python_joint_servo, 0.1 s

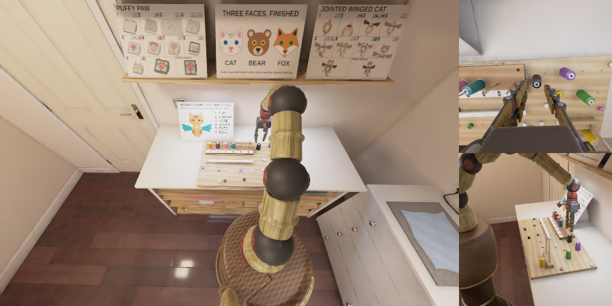R joints 37 34 24 73 0 49 -6, 572 -409 1006, 0 1 -100, -52 -85 -1, 41. Torso joints 326. Base. Camera 42 147 1811, 52 -30 -80, -50 -87 0
arm.servo_j([0.649, 0.593, 0.413, 1.281, 0.006, 0.857, -0.107])
arm.gripper.move(0.041)
torso.move(0.326)
base.move(0.000, 0.000, 0.000)

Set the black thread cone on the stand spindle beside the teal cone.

arm.servo_j([0.651, 0.604, 0.423, 1.282, -0.002, 0.831, -0.103])
arm.gripper.move(0.042)
